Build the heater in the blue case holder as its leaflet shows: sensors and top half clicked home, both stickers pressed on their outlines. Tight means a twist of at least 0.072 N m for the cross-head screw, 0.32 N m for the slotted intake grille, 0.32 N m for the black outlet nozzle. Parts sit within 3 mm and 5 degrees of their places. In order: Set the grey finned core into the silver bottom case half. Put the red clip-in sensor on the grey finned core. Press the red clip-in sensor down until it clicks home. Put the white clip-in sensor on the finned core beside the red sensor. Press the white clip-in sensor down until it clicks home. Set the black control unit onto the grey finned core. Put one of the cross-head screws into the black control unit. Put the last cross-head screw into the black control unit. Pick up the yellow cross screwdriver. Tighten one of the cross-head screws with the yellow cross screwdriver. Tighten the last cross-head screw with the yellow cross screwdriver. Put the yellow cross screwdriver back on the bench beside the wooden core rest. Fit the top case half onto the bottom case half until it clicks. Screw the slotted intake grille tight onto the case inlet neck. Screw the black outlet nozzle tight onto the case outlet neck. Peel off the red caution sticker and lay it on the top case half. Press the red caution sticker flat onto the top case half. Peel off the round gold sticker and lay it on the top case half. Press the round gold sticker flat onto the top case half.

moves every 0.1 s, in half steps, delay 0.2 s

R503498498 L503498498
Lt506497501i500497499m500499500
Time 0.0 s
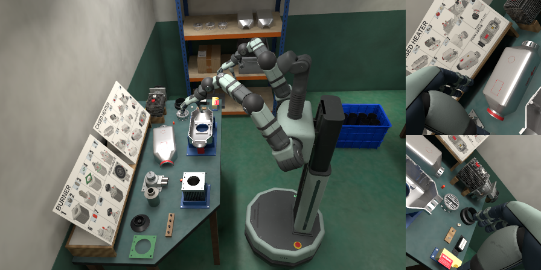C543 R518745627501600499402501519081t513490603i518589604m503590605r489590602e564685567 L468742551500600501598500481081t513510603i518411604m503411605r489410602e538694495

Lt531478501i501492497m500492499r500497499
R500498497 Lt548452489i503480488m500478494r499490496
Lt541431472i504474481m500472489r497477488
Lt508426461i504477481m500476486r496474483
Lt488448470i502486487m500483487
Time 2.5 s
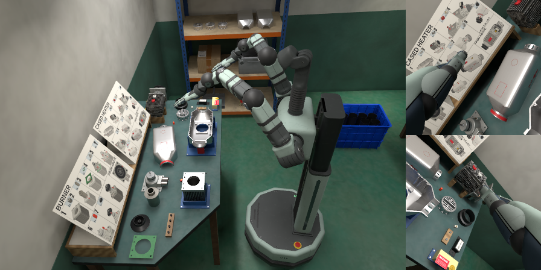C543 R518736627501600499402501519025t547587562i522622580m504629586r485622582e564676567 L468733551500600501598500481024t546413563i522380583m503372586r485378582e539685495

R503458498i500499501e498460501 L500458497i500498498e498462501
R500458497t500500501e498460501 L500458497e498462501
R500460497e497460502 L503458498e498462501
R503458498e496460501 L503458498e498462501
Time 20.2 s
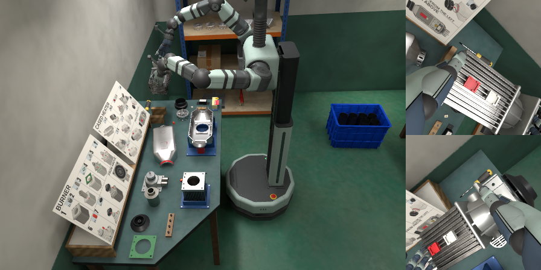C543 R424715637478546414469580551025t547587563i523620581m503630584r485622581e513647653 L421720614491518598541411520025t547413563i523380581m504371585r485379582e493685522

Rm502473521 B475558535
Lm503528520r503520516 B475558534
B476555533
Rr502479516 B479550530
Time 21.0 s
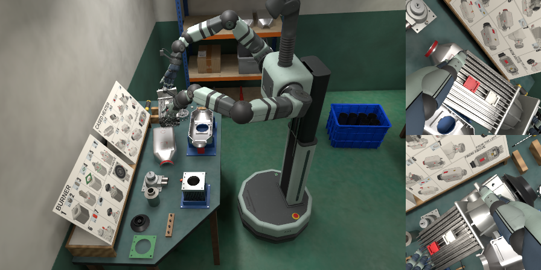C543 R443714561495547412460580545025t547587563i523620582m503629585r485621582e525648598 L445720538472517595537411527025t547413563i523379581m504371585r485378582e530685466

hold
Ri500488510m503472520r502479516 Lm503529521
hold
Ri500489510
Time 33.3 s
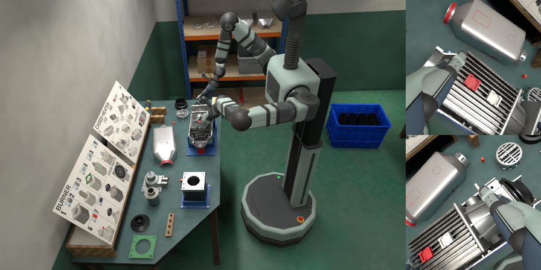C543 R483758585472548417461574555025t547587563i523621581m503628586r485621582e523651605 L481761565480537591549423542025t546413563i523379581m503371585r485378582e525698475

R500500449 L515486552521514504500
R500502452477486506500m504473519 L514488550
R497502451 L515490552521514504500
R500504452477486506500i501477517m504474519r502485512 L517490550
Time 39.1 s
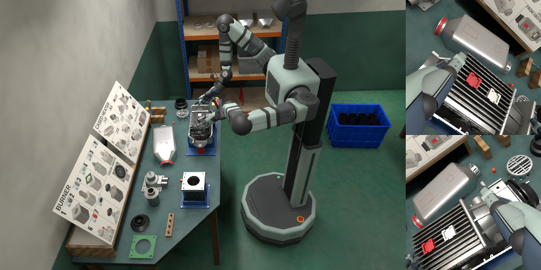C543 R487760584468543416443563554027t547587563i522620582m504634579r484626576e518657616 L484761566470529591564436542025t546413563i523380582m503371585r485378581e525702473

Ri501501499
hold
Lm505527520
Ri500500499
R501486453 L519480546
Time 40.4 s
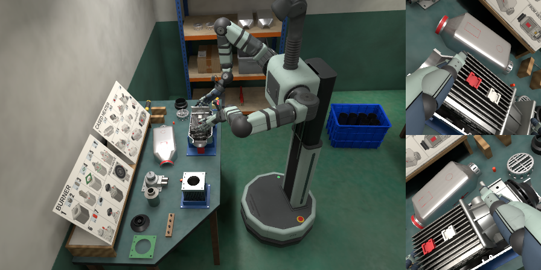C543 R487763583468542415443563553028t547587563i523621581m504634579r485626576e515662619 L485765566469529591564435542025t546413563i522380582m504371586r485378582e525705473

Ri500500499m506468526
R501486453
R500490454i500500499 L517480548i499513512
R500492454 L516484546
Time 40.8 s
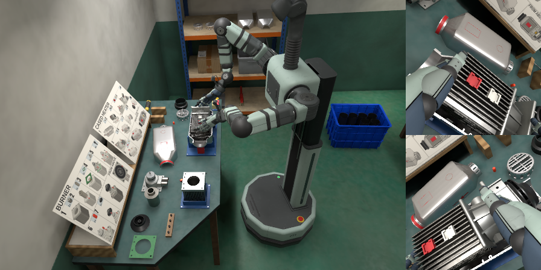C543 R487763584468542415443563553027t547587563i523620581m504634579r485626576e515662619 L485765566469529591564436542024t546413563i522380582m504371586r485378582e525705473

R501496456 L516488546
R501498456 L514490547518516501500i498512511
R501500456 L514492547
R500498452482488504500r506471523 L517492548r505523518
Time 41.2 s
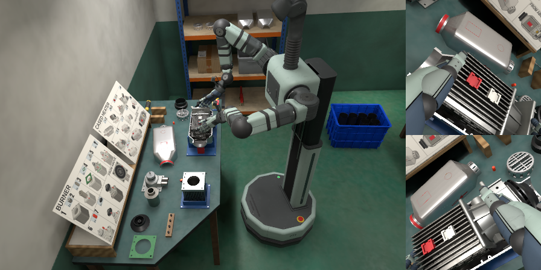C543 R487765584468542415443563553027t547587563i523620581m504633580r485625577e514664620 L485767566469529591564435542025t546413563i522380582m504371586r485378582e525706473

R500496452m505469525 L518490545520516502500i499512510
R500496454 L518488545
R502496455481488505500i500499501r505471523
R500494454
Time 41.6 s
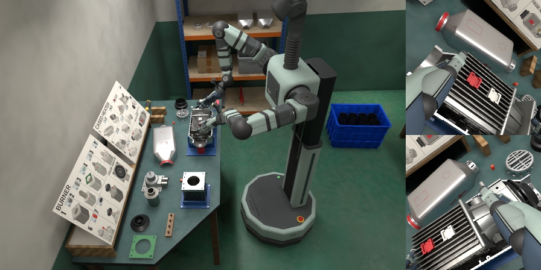C543 R488767584467543416443562554027t547587563i523620581m505633580r486625577e512667620 L485769566470528591564436542024t546413563i523380582m505372586r486379582e526708473

Ri498499501 Li497511510m502526519
Rm503469525r503471523
hold
R499492463 L514484537i496511510m501525519r503523517
R500492474m502469525r503471523 L514484527
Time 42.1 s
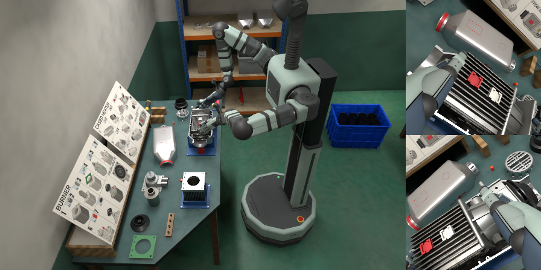C543 R488768584466543416443561555026t547587563i524620581m505633580r486625578e512667620 L485769566469529591565436542024t546413563i524380582m505372586r487379582e526708473

R502492486i497500501m502469524r503471522 L512484516
R502492496m502469523r503471521 L514484504i497509508r503520515
R504482499 L513474497m501523516r503519514
R504466499i501501499m501473516r502477515 L511462494r502518512
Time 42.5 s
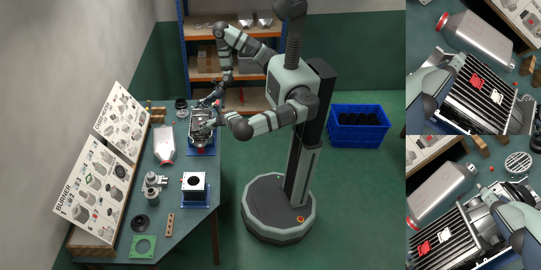C543 R488767587467542415442562553023t547587563i522619583m505626588r487618586e513668626 L485769564471527592565435539020t546413563i522385587m505376591r486383587e527708469

R505440493m501477514r502484510 L510438497m500517511r501515510
R504416489m501481511r502486507 L508416501i501497498r501511507
R504412489m500501500r502491505 L507412502i502493494m501511507r500508505
R502426503m498520488r499513491e542434454 L502428496i502492493m499488492r499493495
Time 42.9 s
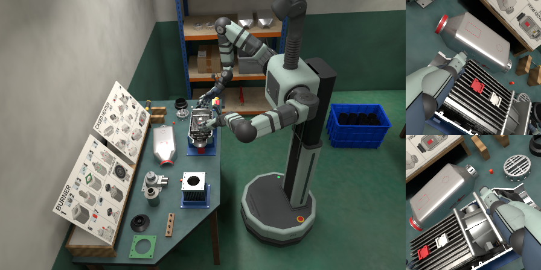C543 R488759589470537412440565548012t547587563i522620582m506603605r487603598e521658627 L486760561474523594566434535011t547413563i520391592m505389601r487392594e529700464

R498454504m498522485r498522485e521462453 L499454498i502494494m499482487r498485489
R497482500m498515488r498518486e504488476 L499482498i501495495m499483487r498485488
Rr498510490 L499496498m499491491
Rm500506493 Lm500495494r499494493
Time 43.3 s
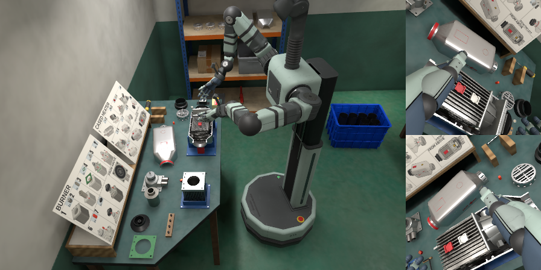C543 R488746589471535411440565546021t547587563i522620582m504621594r486615589e527649619 L487747561476521595567433532020t547413563i522382584m504380594r487387590e531694463

Li500499499m500496496r499496496
Rm500503497r500501499 Li500499498
Lr500499499
L504496499m500499499
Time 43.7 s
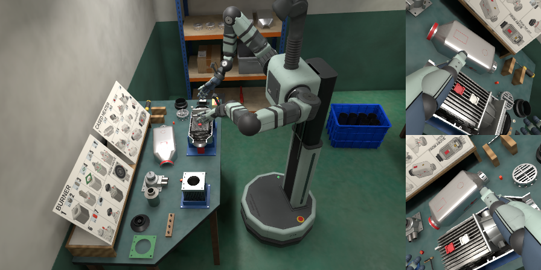C543 R488746589471535411439565545024t547587563i522620582m504628586r485621582e527649620 L486747561476521595567433532025t546413563i523379581m504371586r485379582e531693463

Li500499499m500499498
L503498498
hold
Li500499498m500499498
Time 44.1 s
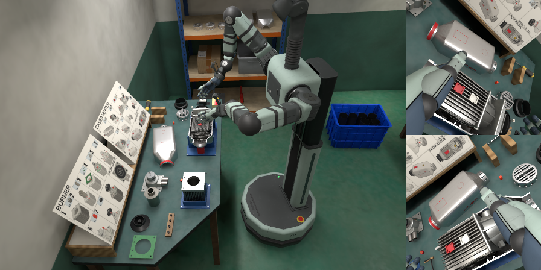C543 R488746589471535411439565545025t547587563i522620582m504629586r485622582e527649620 L487746561476521595567433532025t546413563i522380582m504371586r485378582e531693463

Rt501499500 Lm500499499
Rt513489506i498494506m500487511r500496505 Lm500498498
Rt519466521i494487512m499449520r501468519 Li500499499
Rt506441535i492475519m500418498r504429509 Lm500498497
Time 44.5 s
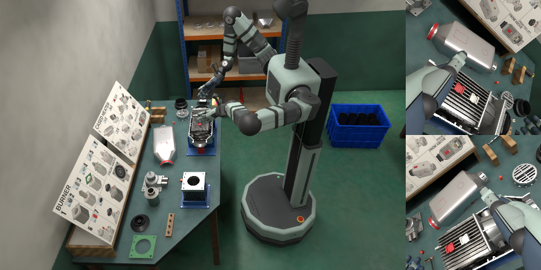C543 R488746589471535411439565545025t547587563i522620582m504628586r485621582e527649620 L487747561476521595567433532024t546413563i522380582m504372587r485378582e531693463

Rt472426535i493475516m502428466r506421473
Rt451434521m503462461r505450456 Li500499498
Rr502484466 Lm500499498
Rt481481498m500498494 Lm500499499
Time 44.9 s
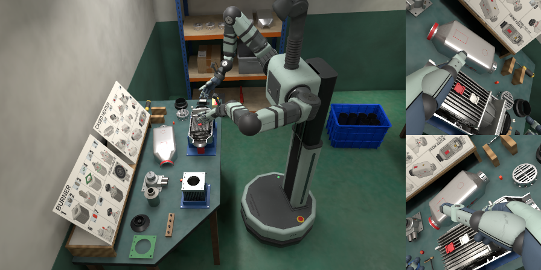C543 R488746589471535411439565545035t547520603i513594602m505541578r491539578e527649620 L487747561476521595567433532025t546413563i522379581m504372587r485378582e531693463

Rt492492498m500499495r500500496 Li500499499
Rt495496499 B500500502
Rm500500498 Lm500498497 B503500511
Li500498498 B506501525
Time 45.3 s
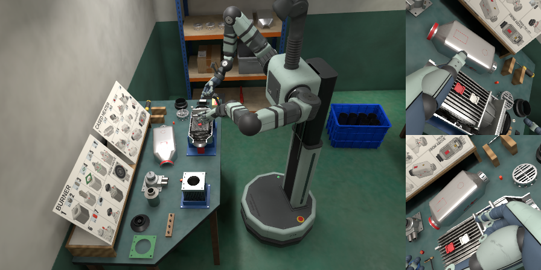C543 R488746589471535411439565545060t516491604i513589604m505537564r491534556e527649619 L487747561476521595567433532025t546413563i522380582m504371586r485378582e531693463

B510502539
Lm500499498 B513502551
L501500494500500500500m500499499 B516503561
Lm500498498 B517504568
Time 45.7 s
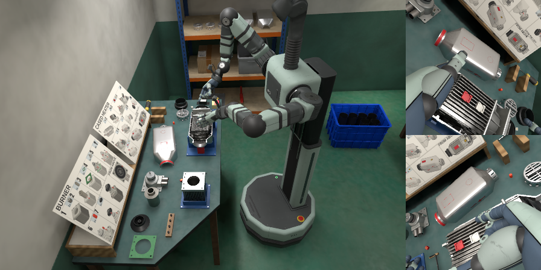C543 R482746578479535409436565540061t513489603i513589604m505537563r491534556e516649609 L484746550468521592564433537025t546413563i522379581m504372587r485378582e538693454

Lm500499498 B518504572
Lm500498497 B518503573
Lm500499499 B518503571
Lm499500500 B516503565
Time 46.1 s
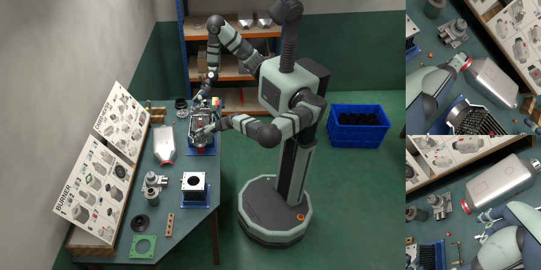C543 R473746549498535406429565526061t513489603i513589604m505537563r491534556e499649587 L480747522449521584555433550025t546413563i522379581m504371586r485378582e553693440

Lm500501501 B514503556
R504498502 B511502546
B508501533
B505501518
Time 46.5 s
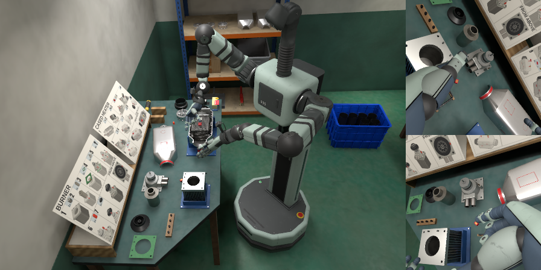C543 R469746522515535408425565512061t513489603i513589604m505537563r491534556e489649566 L482747497435521573545433559025t546413563i522379581m503371586r485378582e568693430

hold
hold
hold
hold
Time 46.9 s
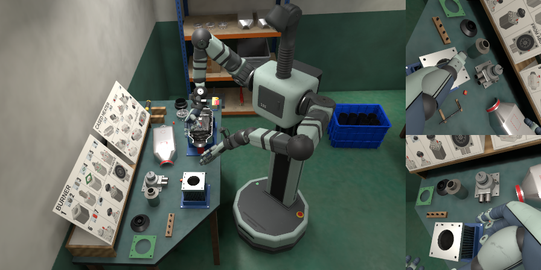C543 R470746516520535408425565509061t513489603i513589604m505537563r491534556e488649562 L483747491431521570542433561025t546413563i522379581m504371585r485378582e570693429

hold
hold
hold
hold
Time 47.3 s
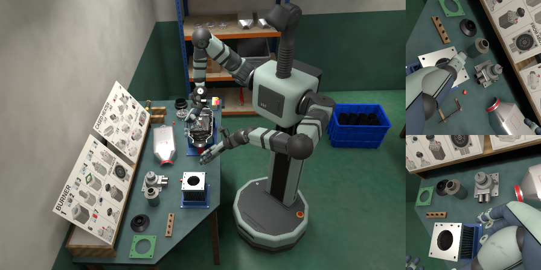C543 R470746516520535408425565509061t513489603i513589604m505537563r491534556e488649562 L483747491431521570542433561025t546413563i522379581m504371585r485378582e570693429

R495512497499484511500t500506501i500499500 L523492477489508499500
R488526492499468521500t500509501i500495501 L544486450478514495500
R483536485498458530500t500511501i500493501 L559480430468520492500
R481540482497452535500t500511500i500491501 L568478421464524490500
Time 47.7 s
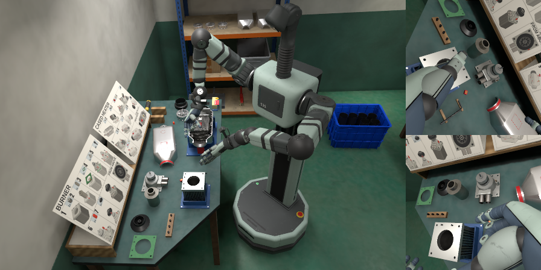C543 R469748515525536410421561502057t513493604i513588604m505537563r491534556e483653564 L486746488434525571543436563025t546413563i522379581m504371585r485378582e576689426

R479542483499448537500t500511500i500490501 L571478416461526490500
R479542483499448537500t500511500i500490500 L574478416461526490500e590472488
R481540482497448538500t500511500i500489500 L574476416461526490500
R482540481497448538500t500511500i500489500 L572476417461526490500
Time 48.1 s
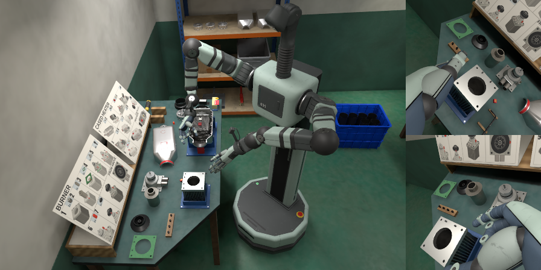C543 R464758512546544423413540470037t513507604i513576605m505537563r491534556e473667566 L500742470449549571551451571025t546413563i522379581m504371585r485378582e596680422

R481540482499450537500t500508500i500489500 L571478419461526490500
R481540482499450537500t500501500i500496500 L572478420461526490500
R482540481499448537500t501516496i502482496m500500498r500500498 L572478420461526490500
R482540481499448537500t500499500i500497500m501500500r500499500 L572478420460526488500
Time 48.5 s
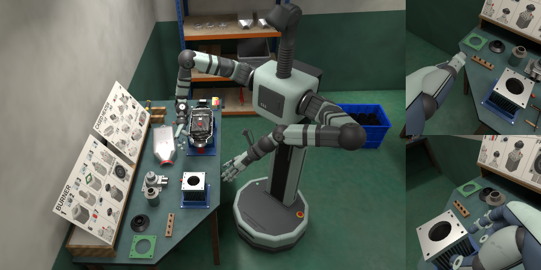C543 R460767509559557443424515437019t513518604i513563605m505537563r491534556e468679562 L516738452466571561562468572025t546413563i522379581m504371585r485378582e614676423

R482542481499450537500t500502500i500497500m501500500 L572478420460526488500e556504509
R484542482499450537500t500495501i499505501m500500501r500500501 L570478421461526490500
R485540481497448538500 L570478421461526490500
R485540481497448538500 L573478422459526489500
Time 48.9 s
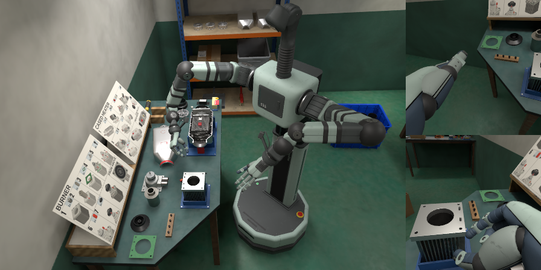C543 R456777505559573465452497412012t513522604i513556605m506537562r491533555e466690555 L532735434482589542573483566025t546413563i522379581m504371585r485378582e628677425

R484540482499448537500 L573480422460526488500
R484540482499450537500 L570480424461526490500
R486542483499450537500 L563482435467524490500
R488542484499448537500 L551486449473518491500
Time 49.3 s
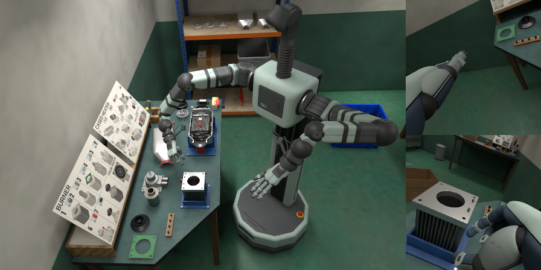C543 R452787502546587485492487401015t513520604i513559605m505537562r491534556e466703550 L548731416495598517584495554025t546413563i522379581m504371585r485378582e639681428

R488542484497448538500 L529492472483510495500
R488544489497450538500 L509496493
R493546491497450535500 L501498502
R496548495499452534500e515556493
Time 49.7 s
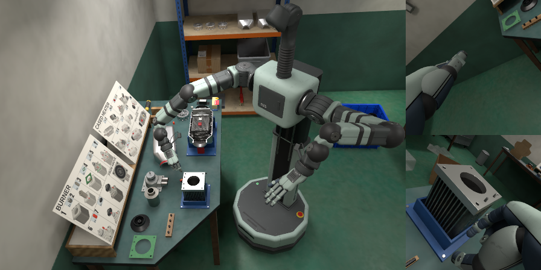C543 R448797498524597497534489407015t513520604i513559605m505537562r491534556e469716546 L557729406500600501589500545025t546413563i522379581m504371585r485378582e643684429

R499552498498464527500
R502550499499478518500
R501532504499490508500
R502508503
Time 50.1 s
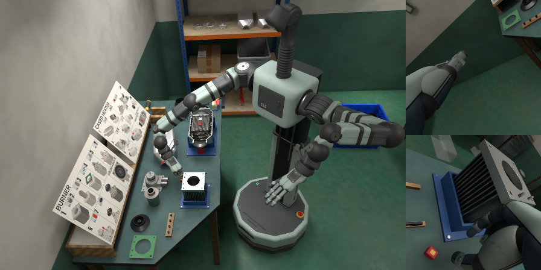C543 R446808497503600500562499422015t513520604i513559605m505537562r491534556e472729546 L557729406500600501589500545025t546413563i522379581m504371585r485378582e643684429

hold
hold
hold
hold
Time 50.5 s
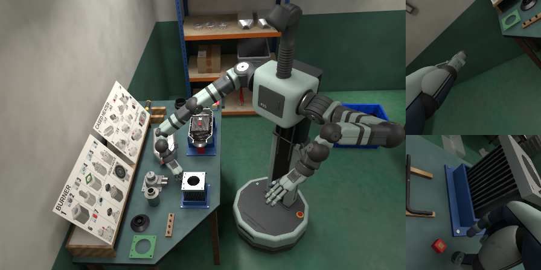C543 R446811497500600500565500424015t513520604i513559605m505537562r491534556e473730546 L557729406500600501589500545025t546413563i522379581m504371585r485378582e643684429

L500500503
R504496505 L497500502
hold
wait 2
R507510509
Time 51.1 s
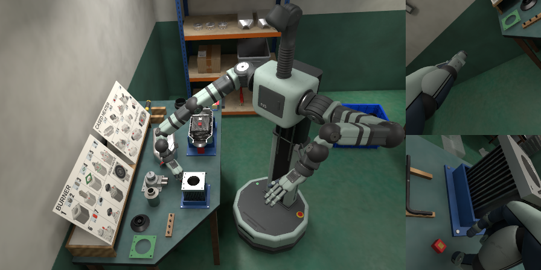C543 R446811497500600500564500424015t513520604i513559605m505537562r491534556e472730546 L556729406500600501589499545025t546413563i522379581m504371585r485378582e642683429

R510524515500502503500
R511532517500504503500
R510530515500504500500
R507526512
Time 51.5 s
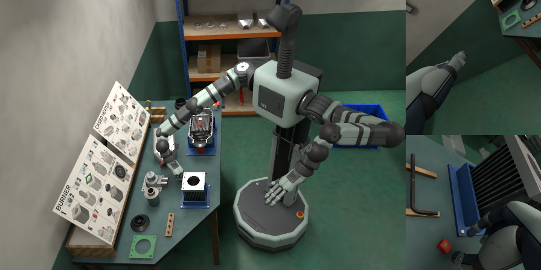C543 R447815499499600500564500423015t513520604i513559605m505537562r491534556e473732547 L556729406500600501589500545025t546413563i522379581m504371585r485378582e642683429

R503518508
R502508503
hold
hold
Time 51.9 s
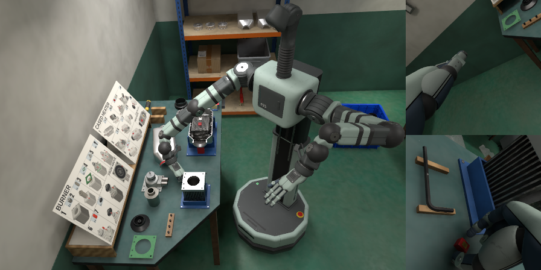C543 R448820500500600500563500422015t513520604i513559605m505537562r491534556e474736549 L556729406500600501589500545025t546413563i522379581m504371585r485378582e642684429

Rt500501500
Rt500504500i500497500
hold
Rt500504500i500497500
Ri500496500
Rt500503500
Ri500496500
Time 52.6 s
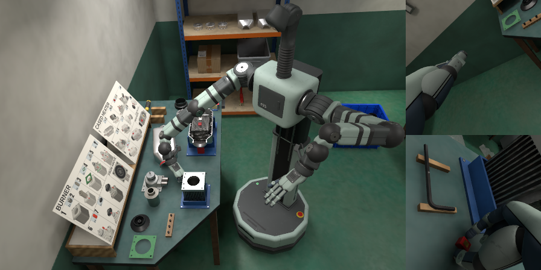C543 R447820500500600500563500422009t513525604i513556605m505537562r491534556e474736548 L556729406500600501589500545025t546413563i522379581m504371585r485378582e642683429

Rt499503500i500496500
Rt499503500i500496500
Ri500496500
Rt500499500i500499500
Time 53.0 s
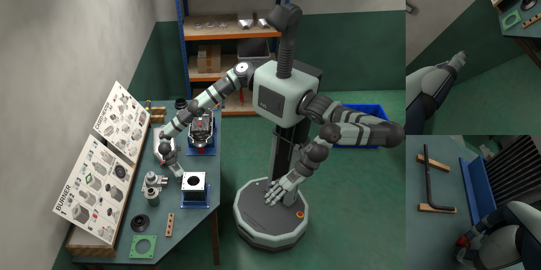C543 R447820500500600500563500422004t513527604i513551605m505537562r491534556e474736548 L556729406500600501589500545025t546413563i522379581m504371585r485378582e642683429

Rt501504499i501496499m500500498r500500499
Rm500500497r500500497
Rt501506499i501495499
Rm500500497r500500498
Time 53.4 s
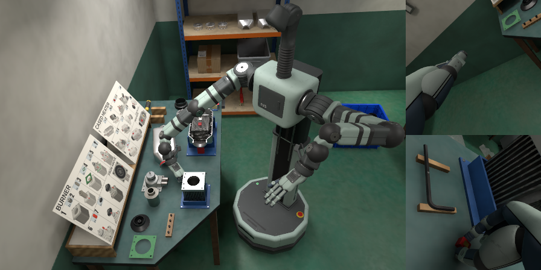C543 R448820500500600500563500422003t513528604i513550605m505537561r491534555e474736548 L556729406500600501589500545025t546413563i522379581m504371585r485378582e642683429

Rr500500498
Rm500500498
R504494502i500495498m500500498r500501498
R506468501e487454480
R506438501e479408461
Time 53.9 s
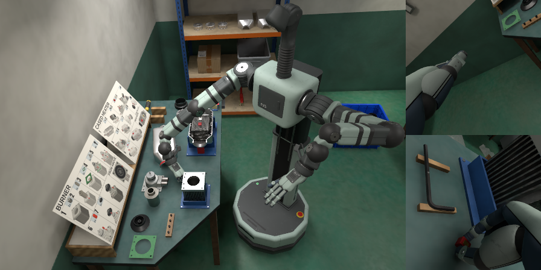C543 R447820500500600500563500422002t513528604i514549606m505537558r491534551e474735548 L556729406500600501589500545025t546413563i522379581m504371585r485378582e642683429

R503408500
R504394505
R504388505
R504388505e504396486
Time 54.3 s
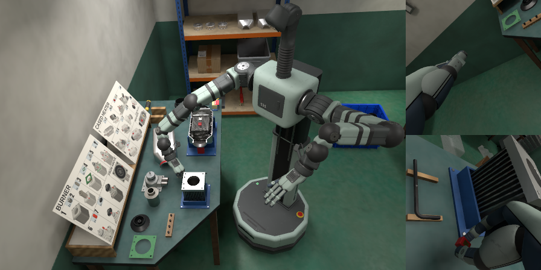C543 R447805500499600500562500422002t513528604i513549605m505537557r491535550e471712539 L556729406500600501589499545025t546413563i522379581m504371585r485378582e643683429

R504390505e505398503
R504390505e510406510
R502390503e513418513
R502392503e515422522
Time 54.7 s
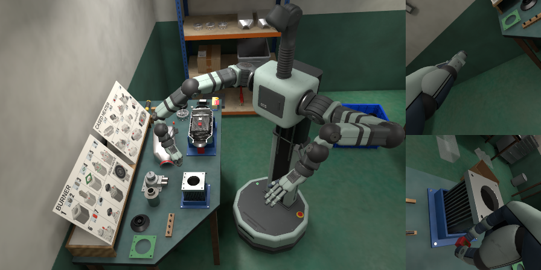C543 R448781500499600500562500422000t513530604i514547605m505537556r491535550e473689537 L556729406500600501589500545025t546413563i522379581m504371585r485378582e642684429

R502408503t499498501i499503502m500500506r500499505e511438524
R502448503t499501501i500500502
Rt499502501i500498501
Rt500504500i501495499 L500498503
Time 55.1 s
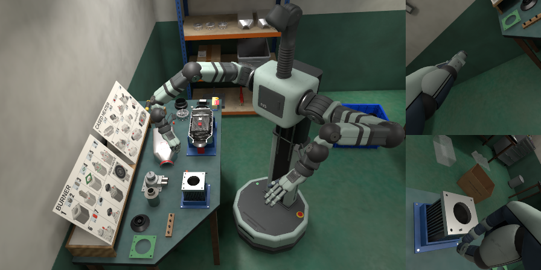C543 R448761500499600500563500422000t513532604i513547605m505536560r491534553e476675541 L556729406500600501589500545025t546413563i522379581m504371585r485378582e642683429

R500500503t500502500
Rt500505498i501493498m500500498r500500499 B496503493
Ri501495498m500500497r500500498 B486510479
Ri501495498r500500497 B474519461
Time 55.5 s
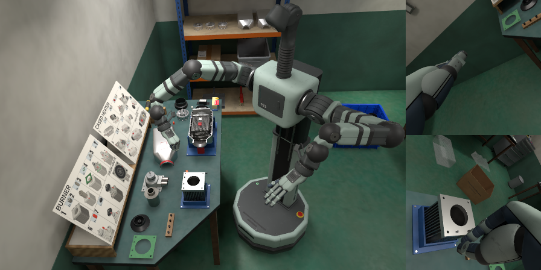C543 R448760500500600500563500422000t513534605i514544605m505537562r491534555e476675542 L556729406500600501589499545025t546413563i522379581m504371585r485378582e642683429

Ri501495498m500500497 L512496506 B465526447
Rt501505499i500498499m500500499 B461530440
Rt501505499i500499500 B461530441
Rm500500502r500500501 B466526448
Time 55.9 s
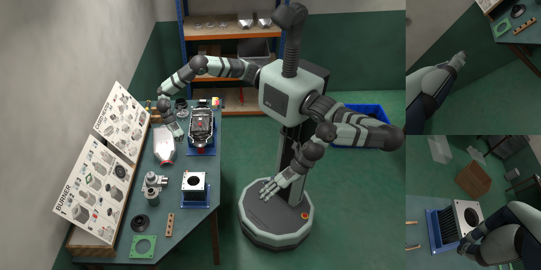C543 R458760520500600500552500415000t512533605i515541605m505537558r491534552e495674559 L553728412500600501594500533025t546413563i522379581m504371585r485378582e643684423

Rr500500502 B475519461
Rt501507498i501496498m500500501r500500501 B487510479
Rm500500499r500501499
Rt500506498i501496498m500500498
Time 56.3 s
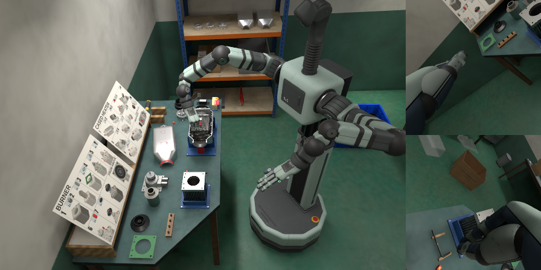C543 R474760538499600500540501408000t512534605i514543605m505537560r491534553e511676571 L553729418500600501598500520025t546413563i522379581m504371585r485378582e641683418

Rt500505498m500500498r500500498
hold
Rm500500499r500500499
hold
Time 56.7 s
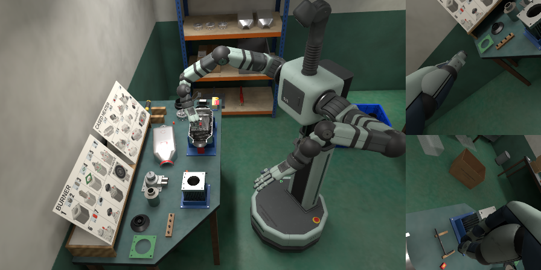C543 R472761539500600500540500408000t512535604i515544605m505537558r491534552e510675570 L551729418501600501598499520025t546413563i522379581m504371585r485378582e641683418

hold
hold
Rt500504499i500496499
Ri501496499
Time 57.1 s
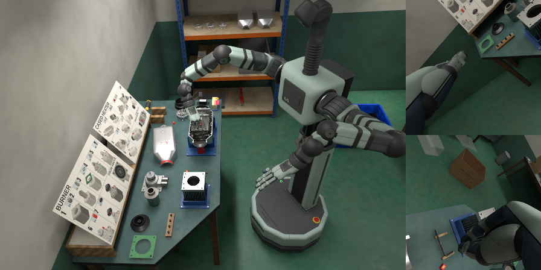C543 R473760538500600500540500408000t512535604i515543605m505537557r491535551e511675570 L552729418500600501598500520025t546413563i522379581m504371585r485378582e642683418

R499508498500512500500t500501499i500498499
R491526489500530500500t500493500i499506501m500500502r500500502
R485544481500546500500t500485500i498515501m500500504r500499504
R480554475498556501500t500485500i498516500m500500505
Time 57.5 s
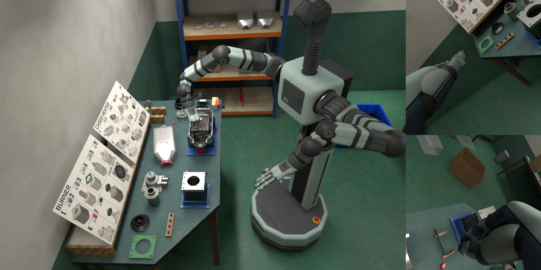C543 R472762538500600500534500406000t512534604i515544605m505537557r491535551e511675569 L552729418500600501598500520025t546413563i522379581m504371585r485378582e642683418

R477558475498562501500i499510499
R477558475498564501500r500500501
R476558476498564501500t501499500
R477558475498562501500
